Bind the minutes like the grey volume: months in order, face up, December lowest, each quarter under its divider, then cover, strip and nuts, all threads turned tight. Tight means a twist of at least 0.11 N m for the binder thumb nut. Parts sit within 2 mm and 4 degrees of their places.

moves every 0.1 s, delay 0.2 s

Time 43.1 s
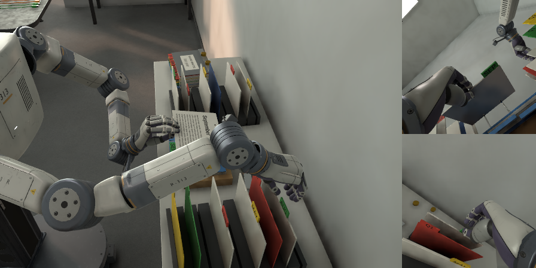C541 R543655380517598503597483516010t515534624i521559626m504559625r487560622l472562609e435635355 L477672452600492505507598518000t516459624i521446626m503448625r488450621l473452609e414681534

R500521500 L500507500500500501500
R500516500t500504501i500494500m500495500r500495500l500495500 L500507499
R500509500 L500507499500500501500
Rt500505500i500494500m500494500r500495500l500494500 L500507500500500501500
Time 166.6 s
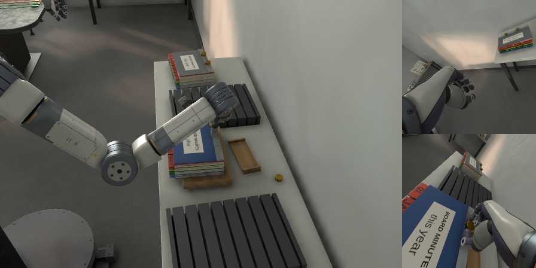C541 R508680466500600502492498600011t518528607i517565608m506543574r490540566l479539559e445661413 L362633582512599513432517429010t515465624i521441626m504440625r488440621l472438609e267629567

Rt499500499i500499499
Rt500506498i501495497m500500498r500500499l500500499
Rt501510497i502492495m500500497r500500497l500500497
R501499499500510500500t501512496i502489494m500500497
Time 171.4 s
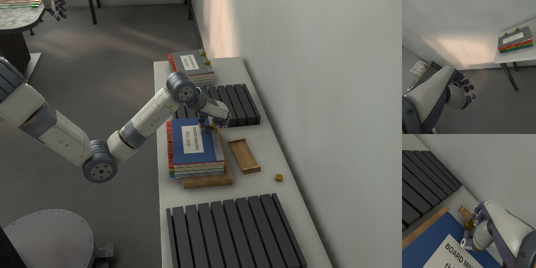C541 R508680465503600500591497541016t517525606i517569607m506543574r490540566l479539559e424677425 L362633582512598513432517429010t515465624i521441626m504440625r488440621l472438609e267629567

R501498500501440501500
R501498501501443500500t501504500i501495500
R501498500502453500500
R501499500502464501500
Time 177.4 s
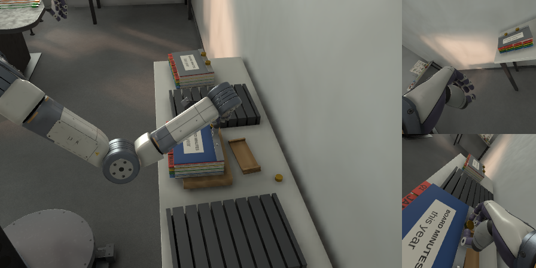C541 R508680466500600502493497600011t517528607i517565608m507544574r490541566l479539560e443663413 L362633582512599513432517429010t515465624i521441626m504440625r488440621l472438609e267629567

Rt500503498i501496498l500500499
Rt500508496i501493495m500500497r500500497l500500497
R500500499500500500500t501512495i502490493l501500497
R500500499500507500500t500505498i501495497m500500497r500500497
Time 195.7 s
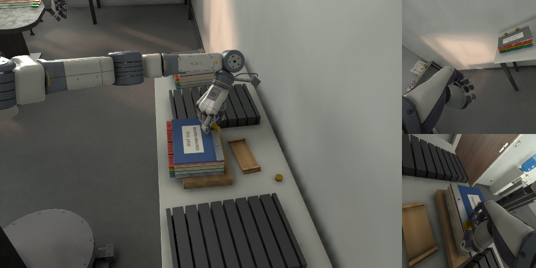C541 R507680465498600497439497421021t516522606i517572608m507543572r490540561l478539555e444626470 L362633582512599513432517429010t515465624i521441626m504440625r488440621l472438609e267629567

R501497499m500500501r500500502l500500502
R507495495m500500501
R519494488
R531498480499491500500
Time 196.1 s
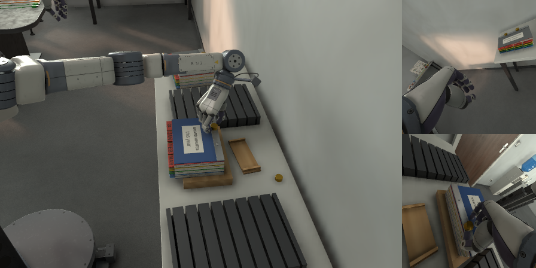C541 R508679465498600497439497421020t516522606i517571608m506544574r490540565l479539559e444626469 L362633582512599513432517429010t515465624i521441626m504440625r488440621l472438609e267629567

R538505475499475498500
R541512473499463496500e494514503
R541515474499457495500
R541515474499456495500
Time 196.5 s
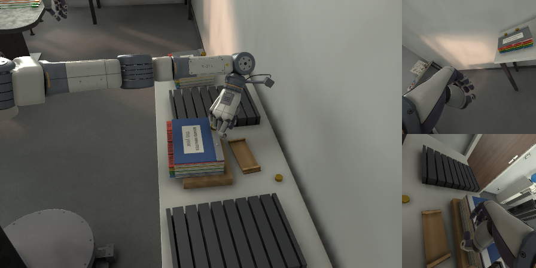C541 R520680456500600496457497410020t516522606i517571608m506544574r490540566l479539560e452623460 L363633582512598513432517429010t515465624i521441626m504440625r488440621l472438609e267629567

R541517473499455495500
R541518472500455494500
R540518472501456494500
R541518472502456495500e500517487
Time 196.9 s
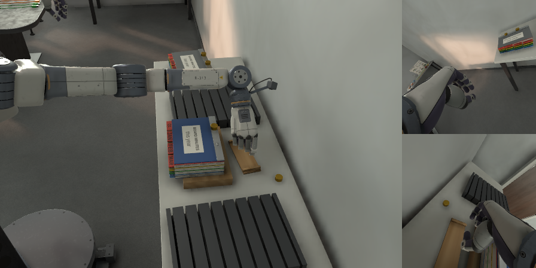C541 R537686445508600498516497401020t516522606i517571608m506544574r490540566l479539560e446633463 L362633582512599513432517429010t515465624i521441626m504440625r488440621l472438609e267629567

R541518472503456495500e510509480
R536516474503462495500e515503476
R527512480502471496500
R516507488501483497500
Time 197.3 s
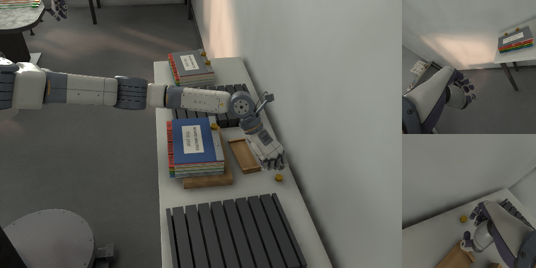C541 R554694433512599509573498431020t516522606i517571608m506544574r490540566l479539560e448640455 L362633582512599513432517429010t515465624i521441626m504440625r488440621l472438609e267629567

R506503495501493498500
hold
hold
R500500500
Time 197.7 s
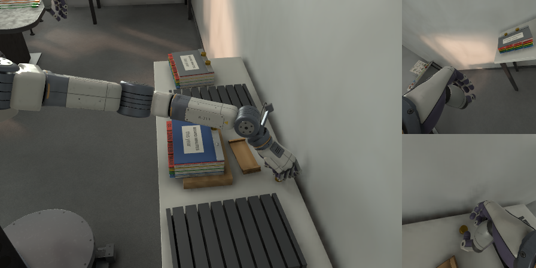C541 R558696430512598512582497443020t516522606i517571608m506544574r490540566l479539560e451640451 L362633582512599513432517429010t515465624i521441626m504440625r488440621l472438609e267629567

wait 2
R500507501
R499515501499500499500
R499519500
R499517500
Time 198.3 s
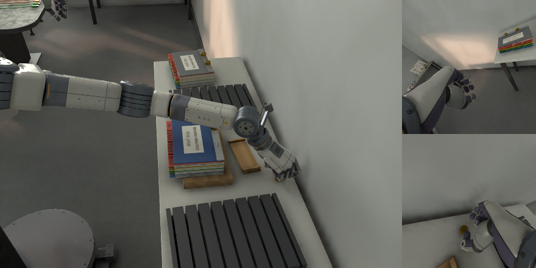C541 R558698431513598512582497443020t516522606i517571608m506544574r490540566l479539560e450641450 L362633582512599513432517429010t515465624i521441626m504440625r488440621l472438609e267629567

R500512500
R500509501
R500505500
hold
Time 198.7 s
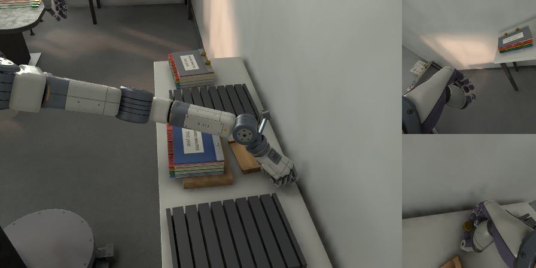C541 R558703431513598512582496443020t516522606i517571608m506544574r490540566l479539560e450643448 L362633582512599513432517429010t515465624i521441626m504440625r488440621l472438609e267629567

hold
hold
Rt501505500i500495500
R499500501
Ri500495500
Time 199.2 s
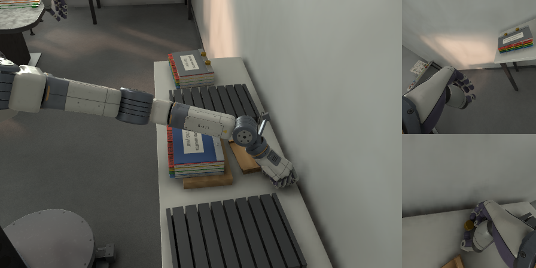C541 R558705431514598512582496443020t516522606i517571608m506544574r490540566l479539560e450644447 L362633582512599513432517429010t515465624i521441626m504440625r488440621l472438609e267629567

Ri501495500
Rt500501500i501495500
Rt500497500i501495499
Rt500500499i500498499
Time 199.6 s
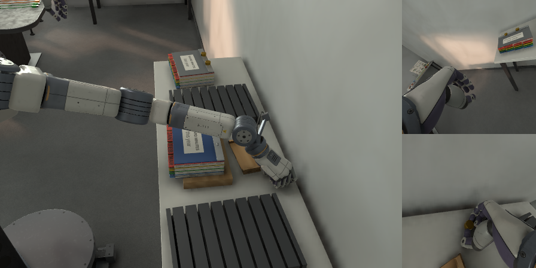C541 R558705431514598512582495443012t517527606i518565608m506544574r490540566l479539560e450644448 L362633582512599513432517429010t515465624i521441626m504440625r488440621l472438609e267629567

Rt500505498i500495497m500500498r500501498l500501498
Rt501511497i501492496m500500497r500500497l501500497e498508494
Rt501511496i502491495m500500497e497514489
R500500499t501512496i502488495m500500497r500500497l501501497e497516486
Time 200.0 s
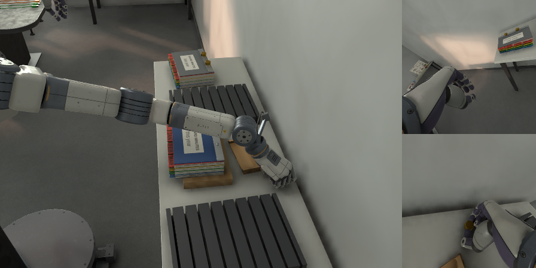C541 R558705431514598512582495443010t517528606i518562607m506544573r490540564l479539558e449645447 L362633582512599513432517429010t515465624i521441626m504440625r488440621l472438609e267629567

Rm500500497r500500497l501500498e497514486
Rm500500497l500500498e498513485
Rt500511495m500500497r500500497l500500498e498511483
Re499510482
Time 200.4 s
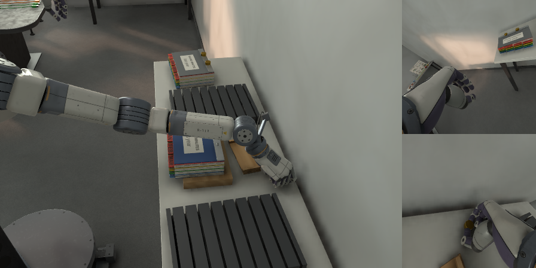C541 R558704431514598511582495443009t518529607i518563608m506544569r491540561l479540555e448649443 L362633582512599513432517429010t515465624i521441626m504440625r488440621l472438609e267629567

Ri502487493m500500497r499501497l500501498e500508485
hold
Ri503487493m500500497l500501498
hold
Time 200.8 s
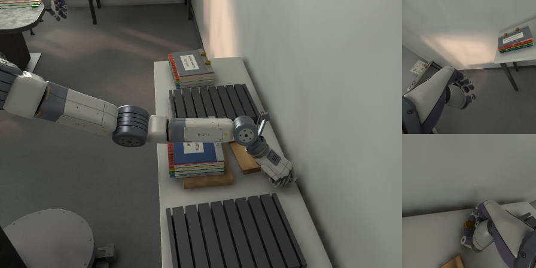C541 R558704431514598511582495443009t518529607i518563609m506544566r490540558l479540553e448653437 L362633582512598513432517429010t515465624i521441626m504440625r488440621l472438609e267629567

Rm500501498r500501499l500501499
hold
hold
R499497501r500502499
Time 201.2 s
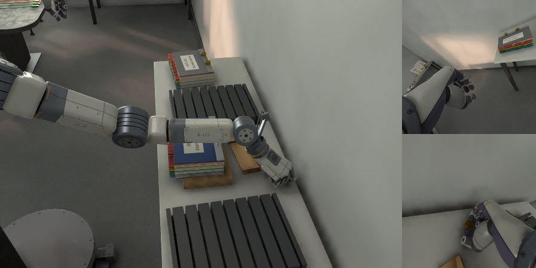C541 R558704431513598512582496443009t518529607i519563609m506544563r490541557l478541551e448654436 L362633582512599513432517429010t515465624i521441626m504440625r488440621l472438609e267629567

R497492501500499500500
R489481503500495500500
R479472505500488500500
R472468507500474500500
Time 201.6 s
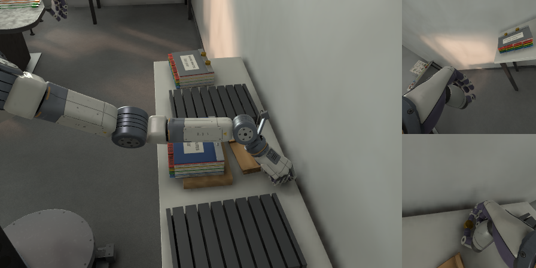C541 R556701431513598512583496445010t518529607i519563609m506545563r490543556l478542551e446656438 L363633582512599513432517429010t515465624i521441626m504440625r488440621l472438609e267629567

R470470508500461500500e482523489
R468472508500452500500e489518478
R467474508500450500500e497511474
R467475508501450500500e504504475
